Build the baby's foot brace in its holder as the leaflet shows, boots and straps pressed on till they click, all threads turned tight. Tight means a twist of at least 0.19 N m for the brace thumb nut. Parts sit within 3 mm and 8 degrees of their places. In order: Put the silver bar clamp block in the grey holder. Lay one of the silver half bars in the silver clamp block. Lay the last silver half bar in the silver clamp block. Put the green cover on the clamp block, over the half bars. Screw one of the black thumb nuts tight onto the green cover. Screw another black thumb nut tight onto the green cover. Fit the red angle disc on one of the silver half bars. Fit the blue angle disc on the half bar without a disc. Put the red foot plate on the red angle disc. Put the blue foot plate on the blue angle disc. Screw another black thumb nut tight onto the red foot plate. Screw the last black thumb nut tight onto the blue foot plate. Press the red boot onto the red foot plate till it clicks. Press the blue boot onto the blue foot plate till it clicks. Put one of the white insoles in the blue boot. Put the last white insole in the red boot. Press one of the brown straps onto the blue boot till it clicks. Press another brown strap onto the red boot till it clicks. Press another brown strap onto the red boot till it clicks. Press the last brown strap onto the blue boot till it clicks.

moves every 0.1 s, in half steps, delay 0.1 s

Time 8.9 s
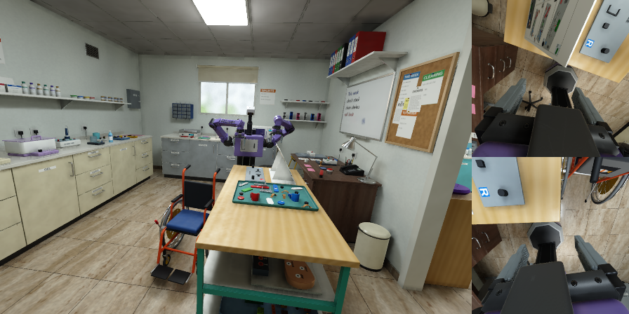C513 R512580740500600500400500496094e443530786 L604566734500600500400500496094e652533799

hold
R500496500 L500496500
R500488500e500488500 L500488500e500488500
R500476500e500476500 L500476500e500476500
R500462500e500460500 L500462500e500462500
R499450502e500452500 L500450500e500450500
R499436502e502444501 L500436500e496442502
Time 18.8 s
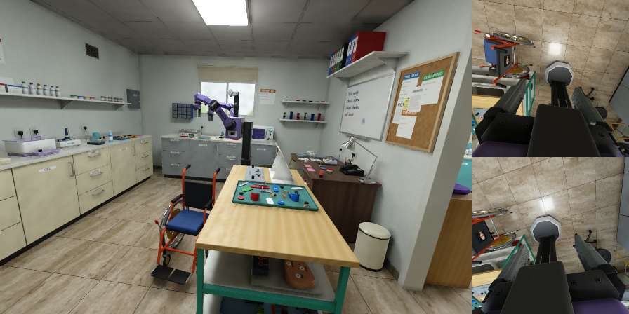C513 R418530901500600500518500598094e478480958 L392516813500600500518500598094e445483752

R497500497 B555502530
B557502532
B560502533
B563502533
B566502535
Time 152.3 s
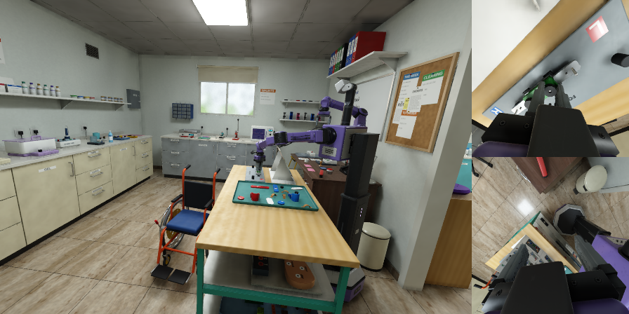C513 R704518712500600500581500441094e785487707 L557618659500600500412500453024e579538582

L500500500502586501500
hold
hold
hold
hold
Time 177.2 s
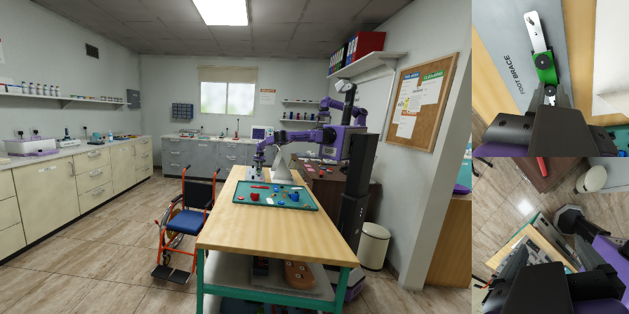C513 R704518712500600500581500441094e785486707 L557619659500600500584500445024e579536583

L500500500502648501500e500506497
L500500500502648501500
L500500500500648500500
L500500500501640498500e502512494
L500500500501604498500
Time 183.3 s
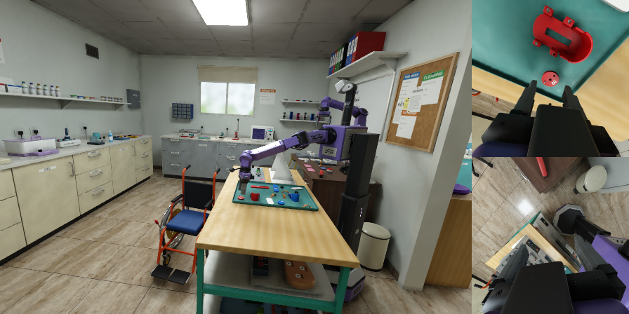C513 R704518712500600500581500441094e785486707 L516620534493600499521500402054e597533541

L496534502
L497528500
L498524499
L500518497
hold
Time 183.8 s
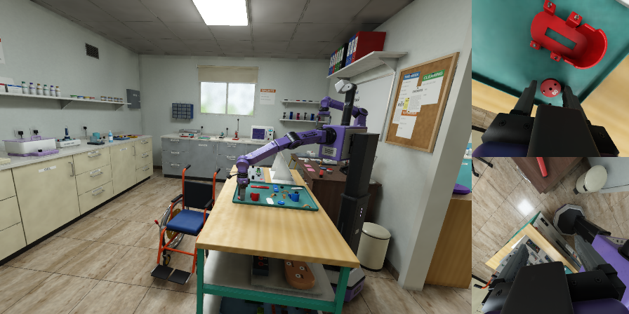C513 R704518712500600500581500441094e785486707 L515628535500600500521500402054e589537553

hold
L500502500
hold
hold
hold
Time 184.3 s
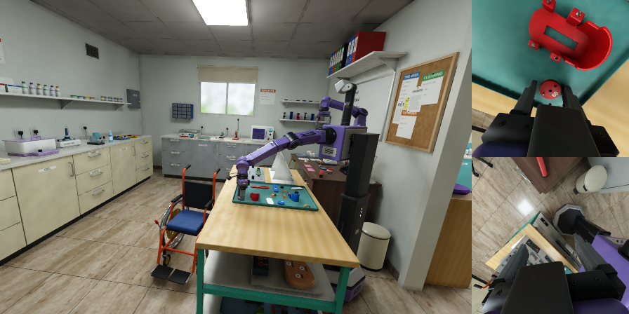C513 R704518712500600500581500441094e785486707 L515629535500600500521500402054e588537554

L500500500500500500460
L500500500500500500460
L500498500500500500460
L500498500500500500490
L502488501500500500490
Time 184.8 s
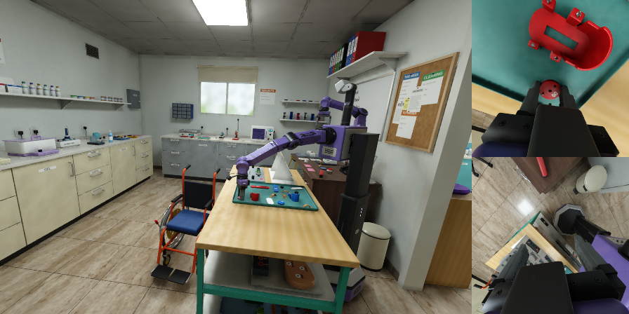C513 R704518712500600500581500441094e785486707 L515629535500600500521500402041e588537554

L502470501500500500490
L496454523500492500500
L485448561500478500500
L472452603500462500500
L466462634500450500500
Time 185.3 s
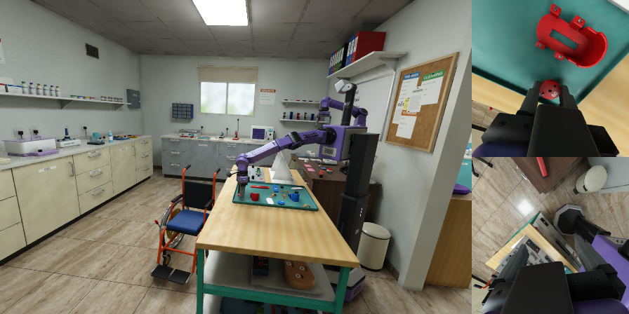C513 R704518712500600500581500441094e785486707 L515624537500600500525500403041e591536550

L465474652500442500500
L468480660500438500500
L477484662500436500500
L487484663500436500500
L499484663500434500500
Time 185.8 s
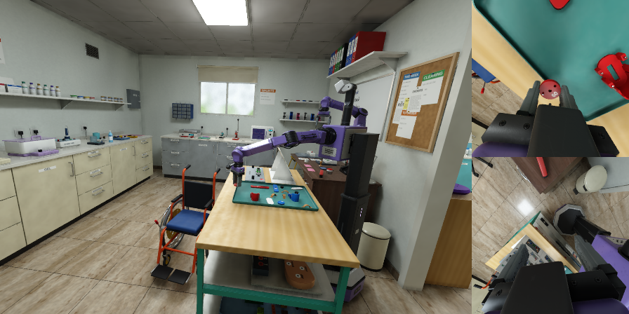C513 R704518712500600500581500441094e785486707 L508618566500600500559500419041e587534557

L512484664500432500500
L529484659500430500500
L546482655501428498500
L562482648503428500500
L579482642501428498500
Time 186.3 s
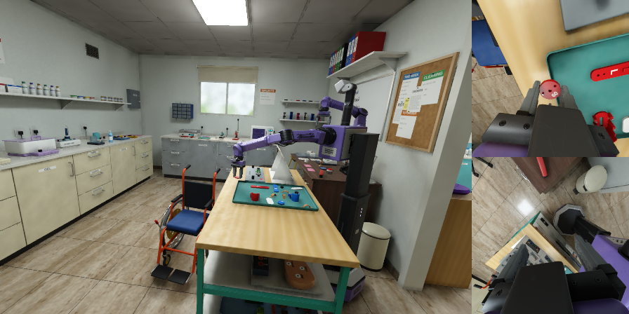C513 R704518712500600500581500441094e785486707 L511615598500600499589500454041e583532565

L594482633500430500500
L606484625500432500500
L615484615500434500500
L623486608501436498500e497496500
L627488601501438498500e496498507
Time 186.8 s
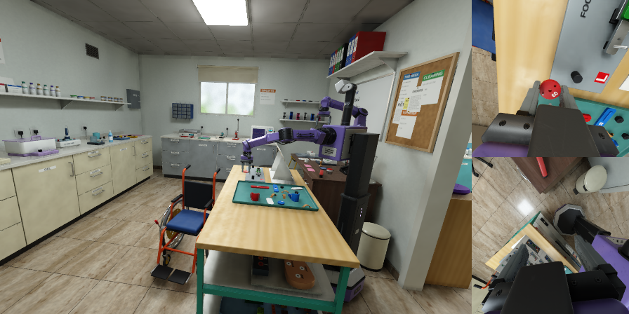C513 R704518712500600500581500441094e785486707 L531612626499600499600501504041e583530566

L626492595501440498500
L614500582501448498500
L590510564501460498500
L560514541500474497500
L533510520
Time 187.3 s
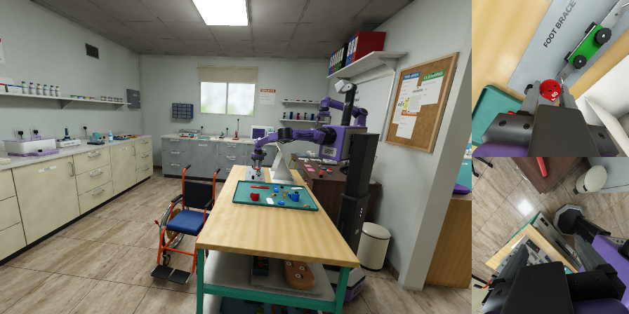C513 R704518712500600500581500441094e785486707 L551611642499600500593501536041e582529569

L515506507501494498500
hold
hold
hold
L498504499500498500500
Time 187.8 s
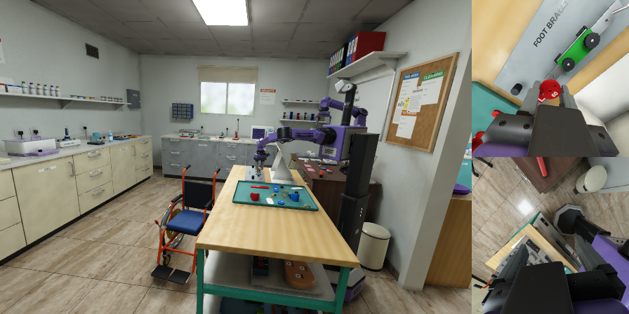C513 R704518712500600500581500441094e785486707 L555612645500600500591500542041e581529570

L498508499498496499500
L498518499
L498526499
L500534500
L500536500
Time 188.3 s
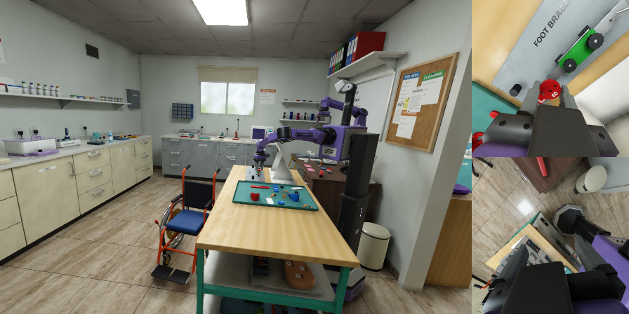C513 R704518712500600500581500441094e785486707 L555615645501600499590500544041e581529571

L500536500
L501534498502500501500
L501524498
hold
L500506500
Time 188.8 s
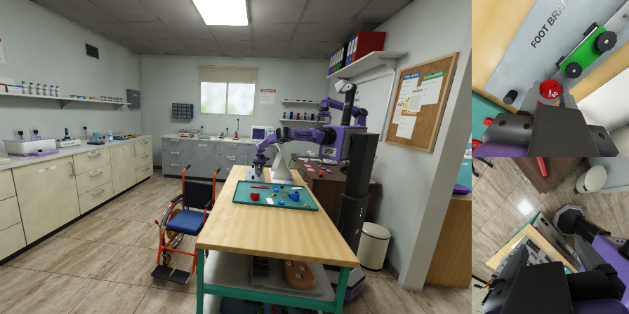C513 R704518712500600500581500441094e785486707 L555622645500600500590500544041e580530573

hold
hold
hold
L500500500500500500510
L500500500500500500508
hold
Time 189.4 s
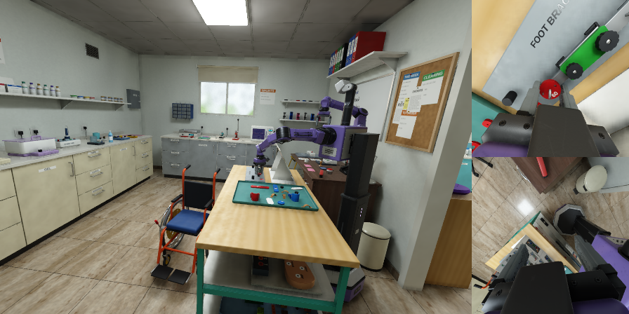C513 R704518712500600500581500441094e785486707 L555622645500600500590500544046e580530574

L500500500
L500486500
L500464500
L500442500
L500430500
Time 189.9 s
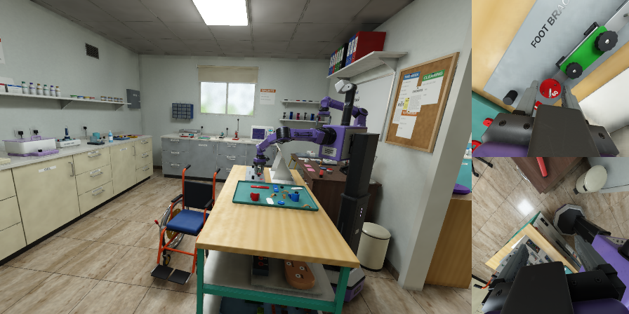C513 R704518712500600500581500441094e785486707 L555620644500600500590500544049e580529573

L500438500
hold
L500482500
hold
hold
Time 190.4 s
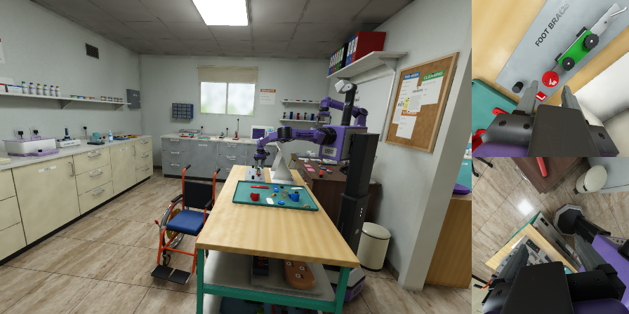C513 R704518712500600500581500441094e785486707 L555610645500600500590500544049e581528570

hold
hold
B499500509
B497500526
R498500499 L500500497 B495500546
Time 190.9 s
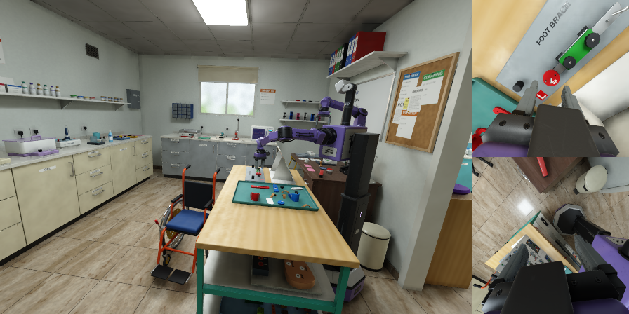C513 R703518712500600500581500442094e784486707 L555610642500600500589500545049e582528569

L498500493 B493500559
R495498493 B492500566
L500500494 B492500567
B493500561
B495500548
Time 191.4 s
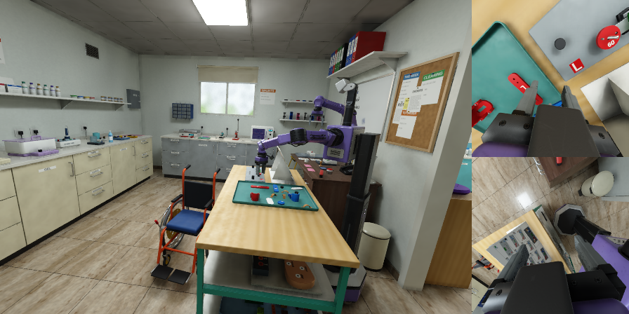C513 R683518704500600500592500461094e765486717 L554610604500600500578500563049e595528541

B497500530
L500500506
R502502504 L499500507
hold
R503500503
